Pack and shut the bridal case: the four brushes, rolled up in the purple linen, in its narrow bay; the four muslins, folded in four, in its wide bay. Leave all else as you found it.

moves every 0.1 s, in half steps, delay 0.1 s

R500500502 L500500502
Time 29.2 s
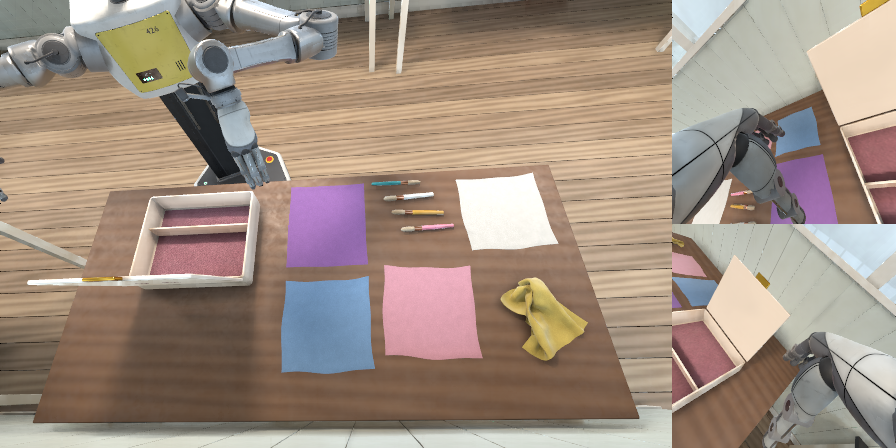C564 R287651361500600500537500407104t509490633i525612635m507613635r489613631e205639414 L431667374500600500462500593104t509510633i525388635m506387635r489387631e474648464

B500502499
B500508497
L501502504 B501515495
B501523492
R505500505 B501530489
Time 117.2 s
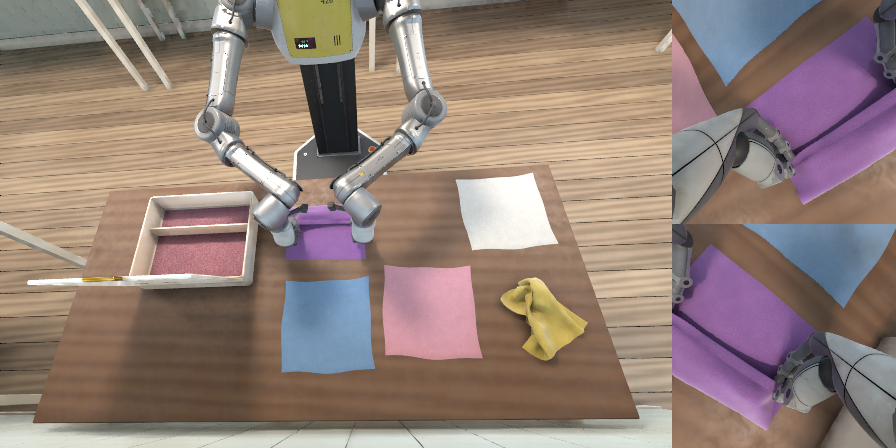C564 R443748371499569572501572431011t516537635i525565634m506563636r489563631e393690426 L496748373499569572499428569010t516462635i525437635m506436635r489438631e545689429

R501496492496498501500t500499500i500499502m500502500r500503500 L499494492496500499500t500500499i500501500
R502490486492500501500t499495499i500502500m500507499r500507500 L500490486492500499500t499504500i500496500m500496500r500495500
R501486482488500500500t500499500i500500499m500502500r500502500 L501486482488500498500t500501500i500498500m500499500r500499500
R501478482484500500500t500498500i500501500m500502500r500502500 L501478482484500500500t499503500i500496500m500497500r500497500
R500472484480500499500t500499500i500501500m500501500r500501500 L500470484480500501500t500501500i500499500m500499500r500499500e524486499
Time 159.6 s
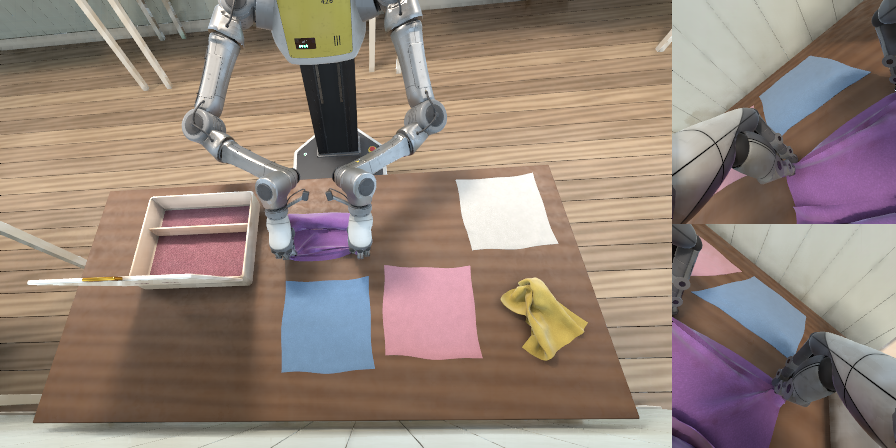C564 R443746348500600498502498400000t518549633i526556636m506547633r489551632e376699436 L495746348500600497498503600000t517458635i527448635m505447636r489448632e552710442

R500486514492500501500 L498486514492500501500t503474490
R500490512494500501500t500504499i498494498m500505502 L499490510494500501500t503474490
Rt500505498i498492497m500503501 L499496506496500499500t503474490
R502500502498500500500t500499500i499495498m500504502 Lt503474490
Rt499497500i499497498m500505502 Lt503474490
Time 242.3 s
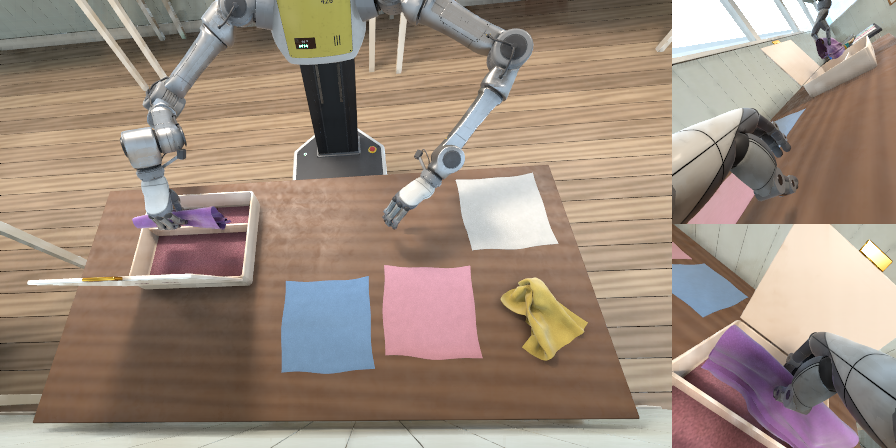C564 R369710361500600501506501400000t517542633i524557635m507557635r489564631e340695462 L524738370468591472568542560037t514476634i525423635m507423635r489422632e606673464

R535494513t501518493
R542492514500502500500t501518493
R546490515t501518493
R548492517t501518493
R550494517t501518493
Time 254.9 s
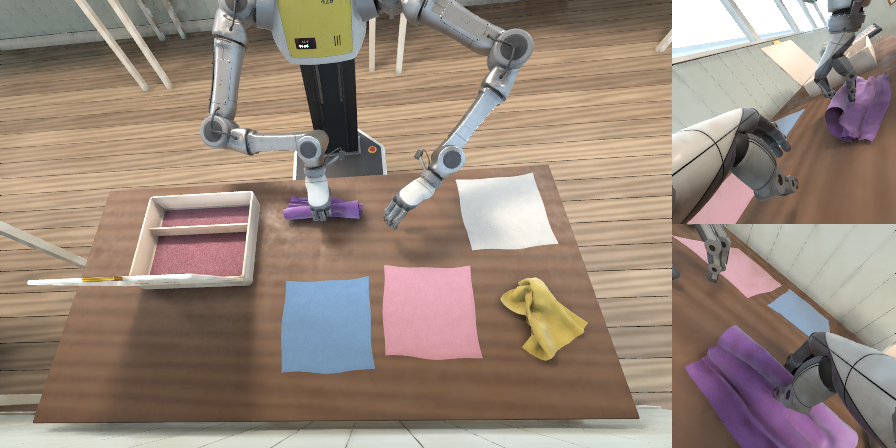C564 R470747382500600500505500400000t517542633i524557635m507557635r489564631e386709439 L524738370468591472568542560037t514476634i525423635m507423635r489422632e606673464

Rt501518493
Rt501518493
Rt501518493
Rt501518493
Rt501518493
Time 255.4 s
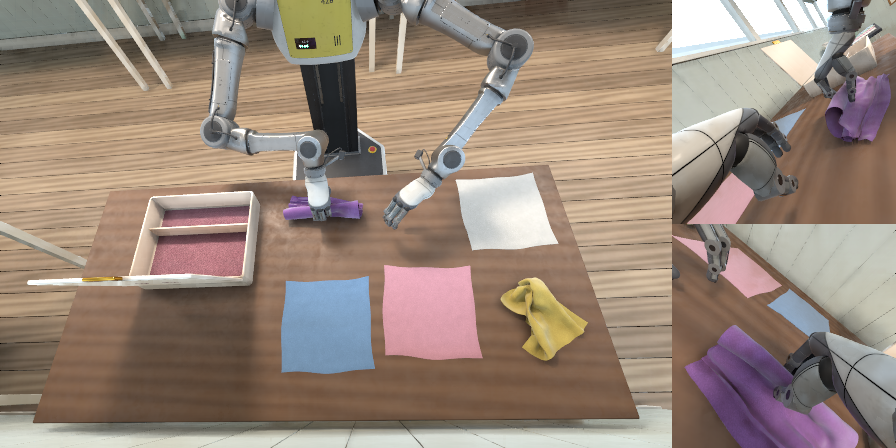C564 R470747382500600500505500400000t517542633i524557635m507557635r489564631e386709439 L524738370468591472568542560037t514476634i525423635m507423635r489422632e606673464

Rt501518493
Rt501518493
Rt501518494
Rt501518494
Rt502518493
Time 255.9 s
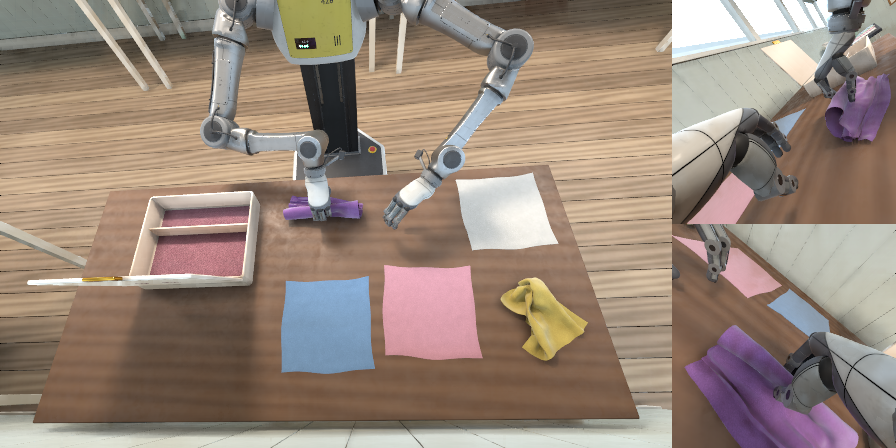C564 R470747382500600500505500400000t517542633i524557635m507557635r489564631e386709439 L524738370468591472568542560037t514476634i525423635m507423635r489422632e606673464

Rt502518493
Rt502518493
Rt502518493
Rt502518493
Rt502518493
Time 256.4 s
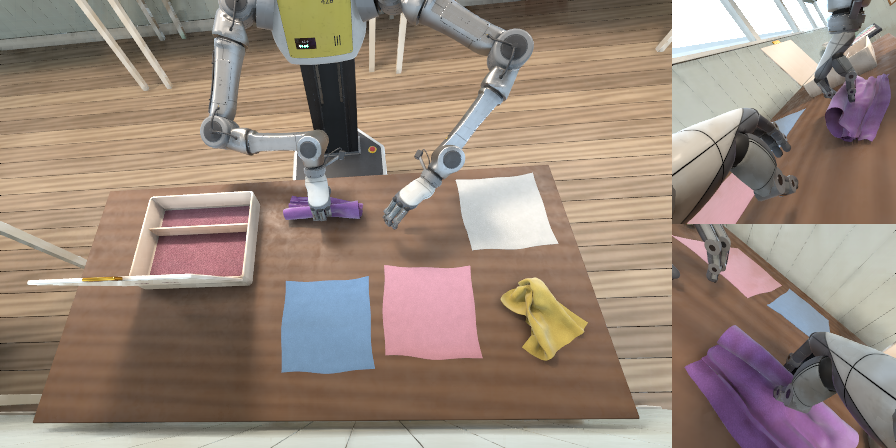C564 R470747382500600500505500400000t517543633i524558635m507557635r489564631e386709439 L524738370468591472568542560037t514476634i525423635m507423635r489422632e606673464

Rt502518493
Rt502518493
Rt502518493
Rt502518493
Rt502518493
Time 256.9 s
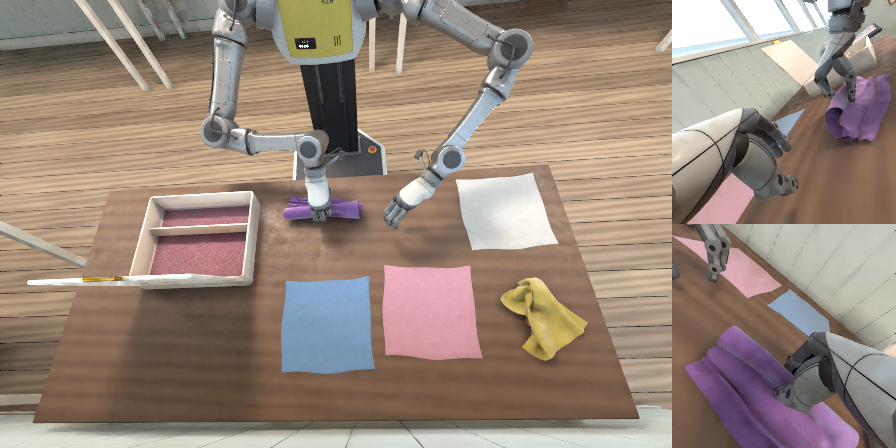C564 R470747382500600500505500400000t517543633i524558635m507557635r489564631e386709439 L524738370468591472568542560037t514476634i525423635m507423635r489422632e606673464

Rt502518493
Rt502518493
Rt502518493
Rt502518493
Rt502518493
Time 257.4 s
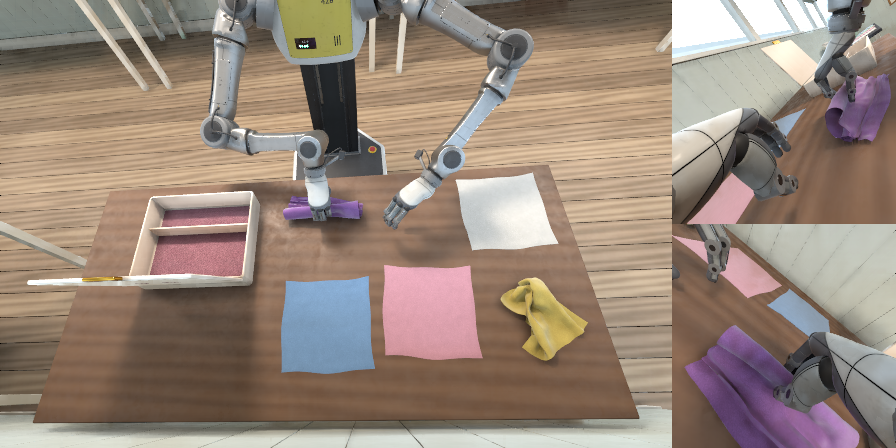C564 R470747382500600500505500400000t517543633i524558635m507557635r489564631e386709439 L524738370468591472568542560037t514476634i525423635m507423635r489422632e606673464

Rt502518493
Rt502518493
Rt502518493
Rt501516494i498489496m499495498r500499500
R498502498t500509497i499495498m500499499
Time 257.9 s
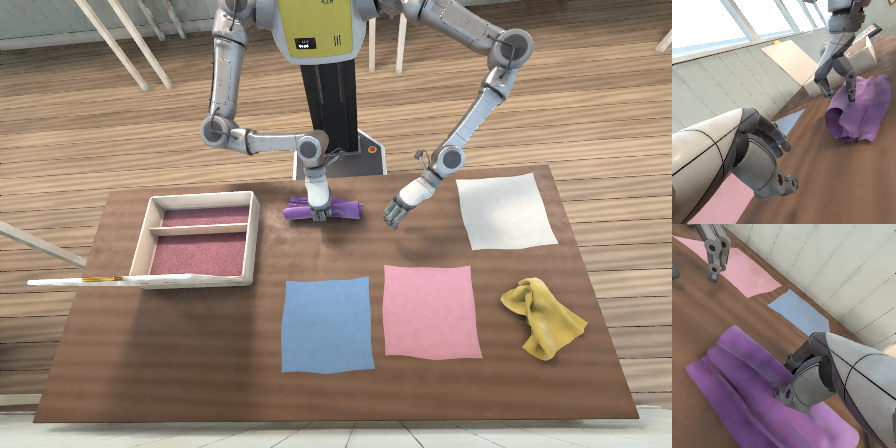C564 R470747382500600500505500400000t517543633i524558635m507557635r489564631e386709439 L524738370468591472568542560037t514476634i525423635m507423635r489422632e606673464

R499502496500502500500t499499500i500503500m500504500r500500501
R499502496t499494501i501507500m500507500r500501500
R499502496t499495501i501505500r500499500
R499502496t499492501i501507500m500506501r500503500
R499502496t499497500i500503500m500503500r500501500
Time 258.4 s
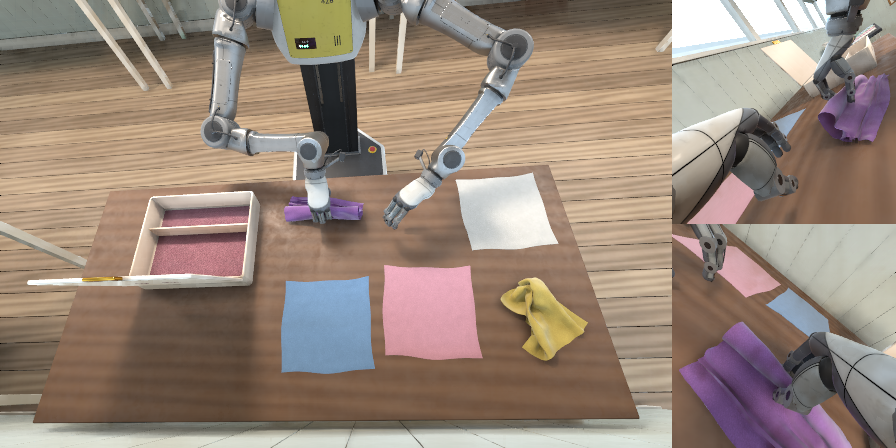C564 R470747381500600501504501400009t517538634i525563635m506563635r489565631e386709439 L524738370468591472568542560037t514476634i525423635m507423635r489422632e606673464

R499502496t499495500i500505500m500505500r500505500
R501502496t500499500i500502500m500502500r500502500
R501502496t499496500i500504500m500504500r500505500
R499502496t500498500i500502500m500502500r500502500
R499502496500502500500t499495500i500505500m500505500r500505500
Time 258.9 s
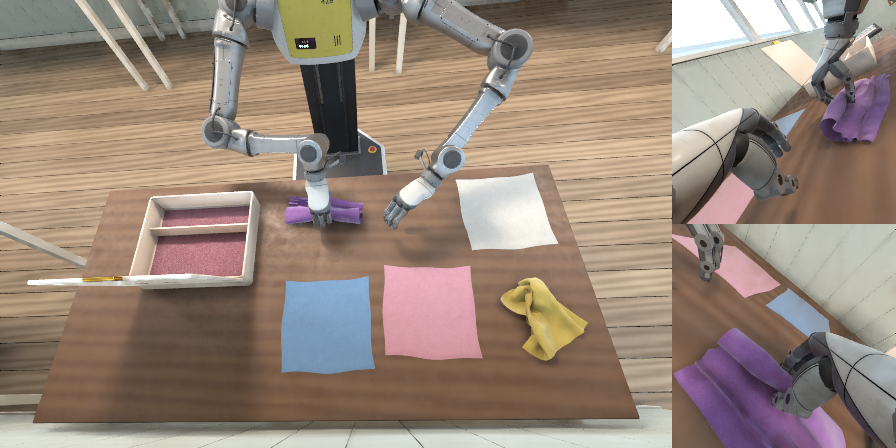C564 R470748379500600501504501400021t515532634i525569635m506569635r489570631e387709438 L524738370468591472568542560037t514476634i525423635m507423635r489422632e606673464

R498502498t499492499i500506500m500507500r500507500
Rt499492499r500506500
Rm500503500
Rt500499500i500501500
hold
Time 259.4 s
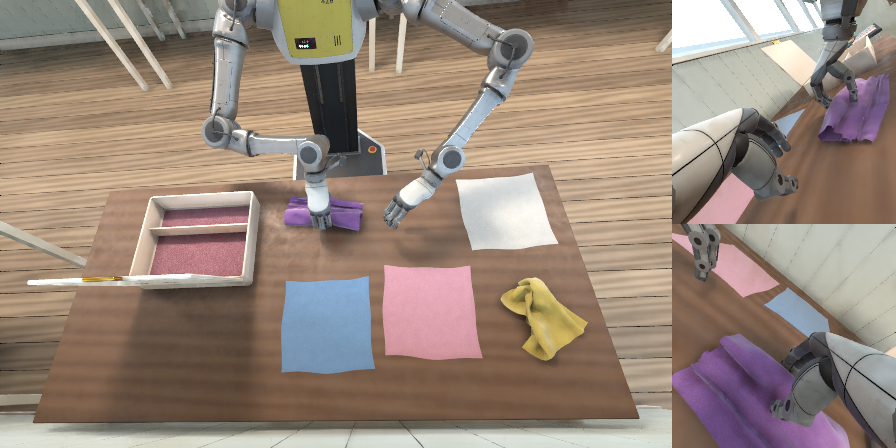C564 R470748378500600501503501400037t514524634i525576635m506577635r489577631e387709438 L524738370468591472568542560037t514476634i525423635m507423635r489422632e606673464

Rr500499500
Rt500505500i499497500m500499500r500495500
R500496502t500509499i499495499m500498499r500494500
R500492502t500508499
R498486502500502500500t500504500m500498500r500496500
R497482506500504500500t499500500r500499500
R499478510500504498500t499497501i501502501m500500501r500502500
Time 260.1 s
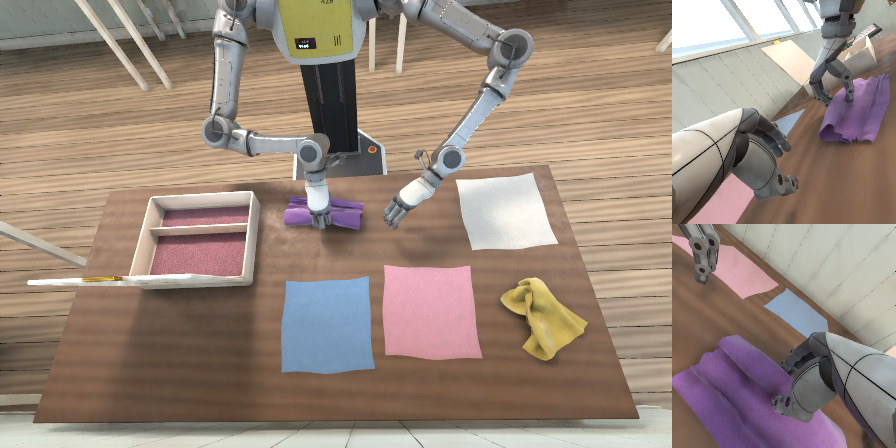C564 R469746378500600501503501400025t516532633i524571634m506575634r489571631e387708438 L524738370468591472568542560037t514476634i525423635m507423635r489422632e606673464

R498478518500506498500t499498501i501503501r500504500
R497484524502508500500t499496501r500504500
R498492528502508502500t499500500i500501500r500499500
R498496530500506500500i500498500m500498500r500499500e500502502
R498498532500506500500t500502500i500497500m500497500r500497500
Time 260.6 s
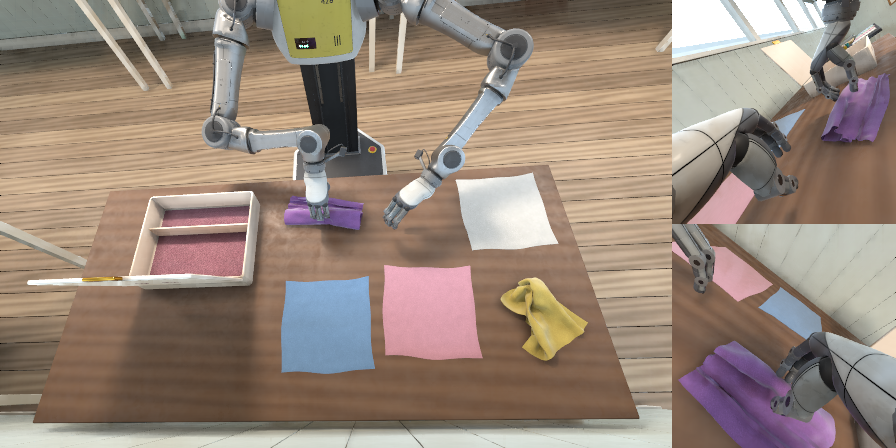C564 R469741383500600501496501400030t515528634i525574635m506574635r489574631e388709438 L524738370468591472568542560037t514476634i525423635m507423635r489422632e606673464

R496500532502506500500t500504500i500499500m500499500r500497500
R498504532502506500500t501510498i499497499m500498499r500496500
R498508532500506500500t500502500i500498500m500497500r500499500
R498510532500504500500t500501500i500499500m500499500r500497500
R498512530502504500500t500505499i500497500m500498500
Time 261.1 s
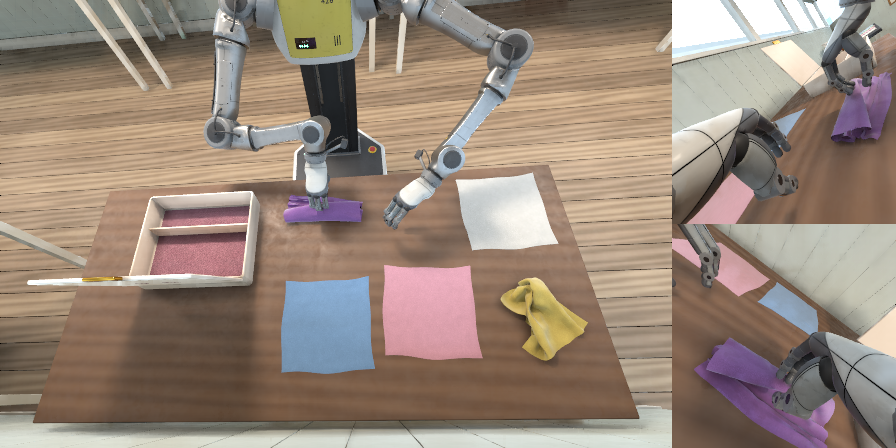C564 R469742392501600501490502400020t516535634i525570635m506571635r489569631e387713441 L525738370468591472568542560037t514476634i525423635m507423635r489422632e606673464

R496514528502504502500t500500501i500499500m500498500r500499500
R496516528500504502500t499500500m500499500r500499500
R498518526t500504499i500497500m500498500r500497500
R499522522500502500500t500499500i500498500m500498500r499500500
R499522518t500503500i500499500m500499500r500498500
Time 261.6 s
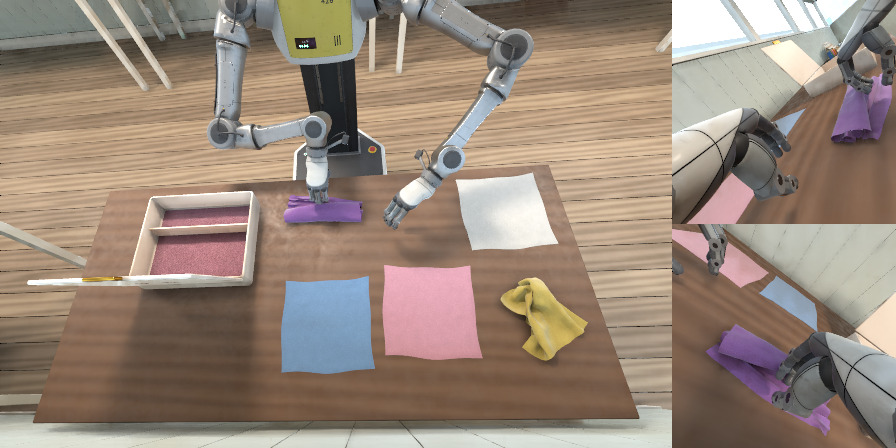C564 R468745399500600502488502401017t516536634i525568635m506569635r489566631e388716444 L524738370468591472568542560037t514476634i525423635m507423635r489422632e606673464

R498520512t500508498i500497499m500498499r500498500
R499516506t500498500i500500501m500499500r500501500e495500503
R499512504t499495501i500500501e496498499
hold
R498504502
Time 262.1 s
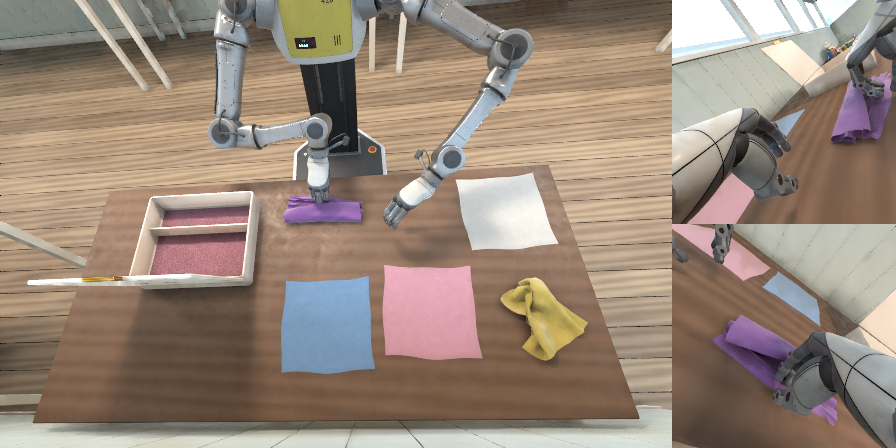C564 R468750401500600502487502401015t516536634i525567636m506567635r488567631e387718446 L524738370468591472568542560037t514476634i525423635m507423635r489422632e606674464

hold
hold
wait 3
R500502502
R500504502
hold
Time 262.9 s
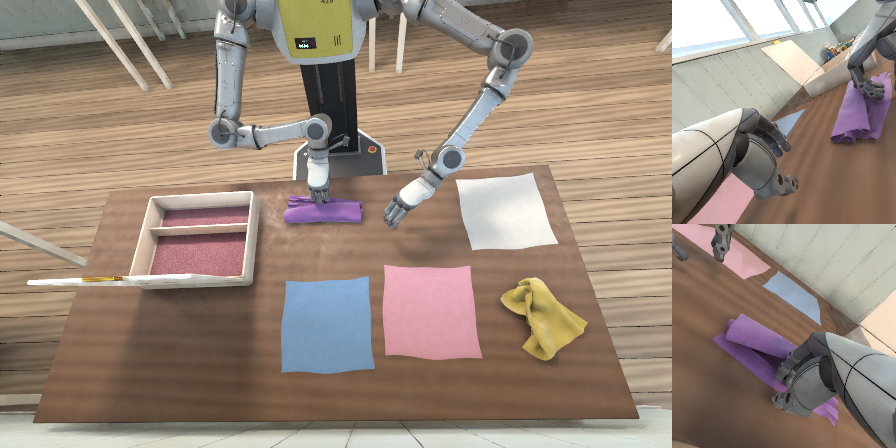C564 R468750401500600502487502401016t516535634i525567636m506567635r488567631e387718446 L524738370468591472568542560037t514476634i525423635m507423635r489422632e606673464

R498504502
R498506502
hold
R500502502
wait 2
Ri500501499
R499502504
R499504506
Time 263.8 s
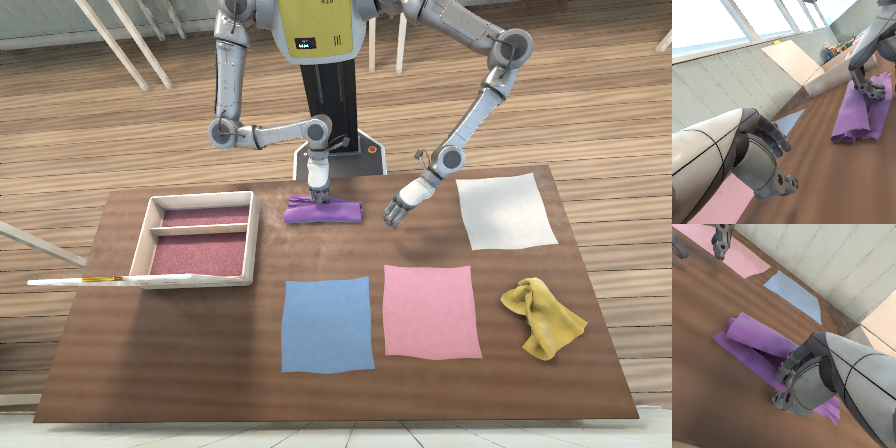C564 R468751401500600502487502401016t516534634i525567635m506567635r488567631e387719446 L524738370468591472568542560037t514476634i525423635m507423635r489422632e606673464

R499504508
R501504510i500500501
R500504512
R500504512i500499501
R500506512
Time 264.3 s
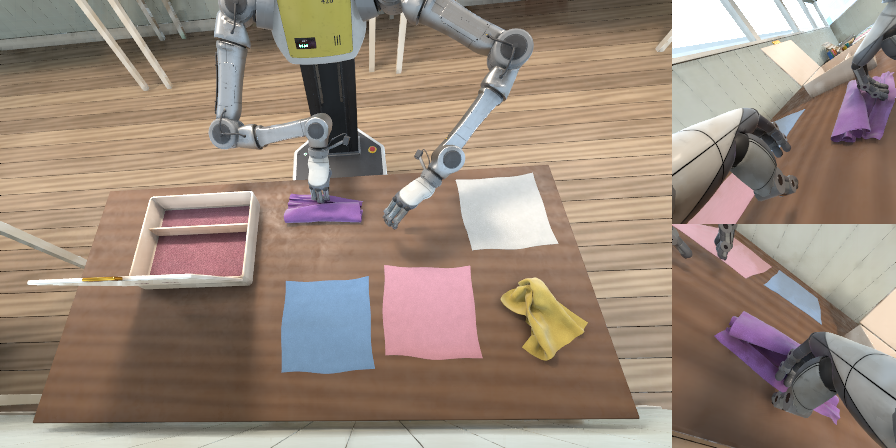C564 R468751403500600502487502401017t516535634i525568636m506567635r488567631e387719447 L524738370468591472568542560037t514476634i525423635m507423635r489422632e606673464

R500504512
R500504514
R500504514
R500504512i500499499
R500504512
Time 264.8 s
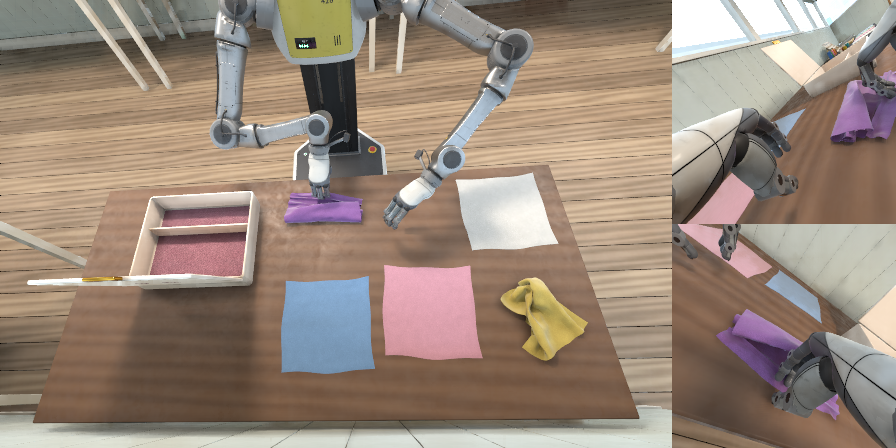C564 R469751406500600501487501401016t516535634i525567636m506567635r488567631e387721448 L524738370468591472568542560037t514476634i525423635m507423635r489422632e606674464

hold
R499504506
Ri501501500
hold
hold
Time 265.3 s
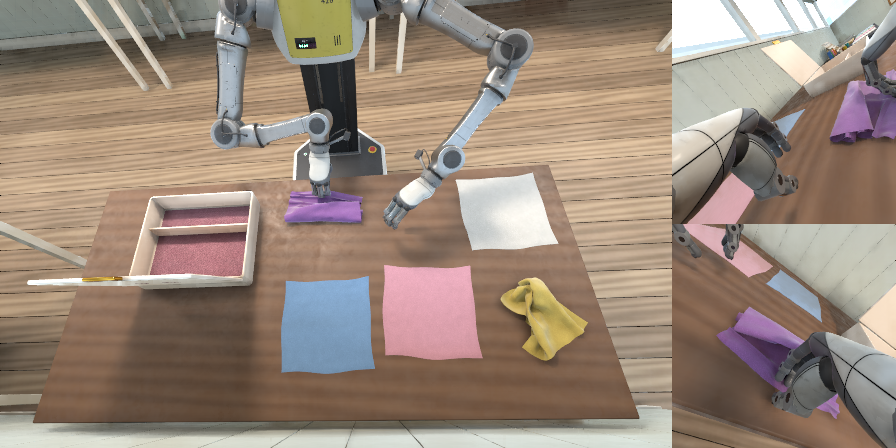C564 R469751407500600502487502401016t516535634i525566635m506567635r488567631e387721448 L524738370468591472568542560037t514476634i525423635m507423635r489422632e606673464

Ri500501501
R499504504
R499504506500498500500
R499506508500496500500
R499506510500494500500
R500504512502492500500
R500504512502492500500i499500500
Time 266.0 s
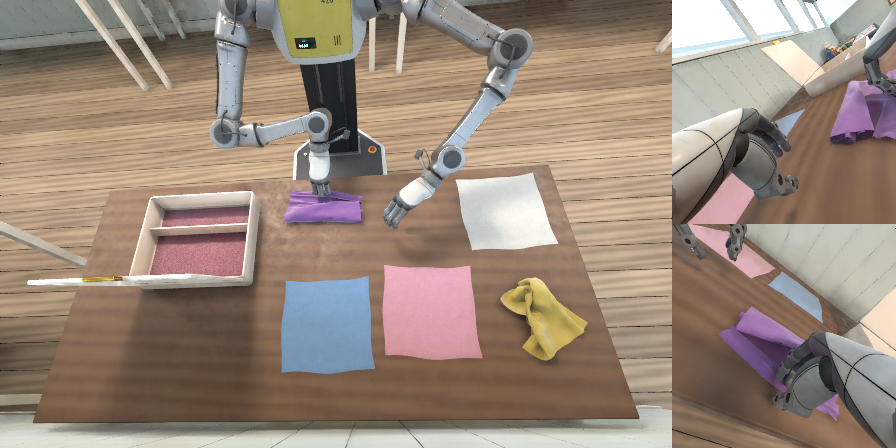C564 R469751409500600501490501401016t516535634i525567636m506567635r488567631e387721449 L524738370468591472568542560037t514476634i525423635m507423635r489422632e606673464

R498504512500492500500
R498504512500492500500
R498504512502492500500
R500504512502494500500
R500504512500494500500
